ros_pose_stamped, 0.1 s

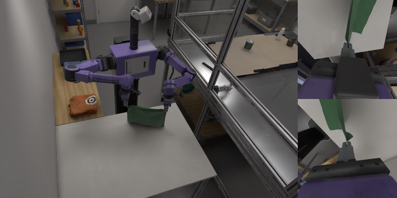R 379 -180 243, 3 -2 -100, 87 -50 4, 2. L 519 64 243, 3 -2 -100, -87 50 -4, 2. Base. Camera 1357 -528 1329, -63 34 -70, 41 91 7
right_pose: {position: {x: 0.3785, y: -0.1804, z: 0.2429}, orientation: {x: 0.866, y: 0.500, z: 0.008, w: 0.017}}
right_gripper: {position: 0.0017}
left_pose: {position: {x: 0.5191, y: 0.0643, z: 0.2433}, orientation: {x: -0.501, y: 0.865, z: -0.016, w: 0.010}}
left_gripper: {position: 0.0022}
base: {forward: 0.0000, left: 0.0000, turn_left: 0.000}

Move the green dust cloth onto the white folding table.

right_pose: {position: {x: 0.3989, y: -0.1931, z: 0.2237}, orientation: {x: 0.866, y: 0.500, z: 0.014, w: 0.028}}
right_gripper: {position: 0.0002}
left_pose: {position: {x: 0.5400, y: 0.0525, z: 0.2241}, orientation: {x: -0.501, y: 0.865, z: -0.028, w: 0.017}}
left_gripper: {position: 0.0000}
base: {forward: 0.0001, left: 0.0000, turn_left: 0.000}
